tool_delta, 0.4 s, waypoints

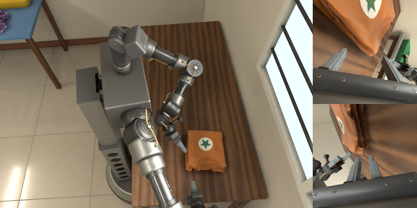R 133 1350 343, -5 47 88, 3 88 -47, 20. L 81 1326 546, 50 70 -50, 28 -68 -68, 88. Base. Camera 1427, -4 85 53, 100 4 0

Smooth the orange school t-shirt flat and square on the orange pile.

R501501500500500500500 L490506529489504480494 B500500500
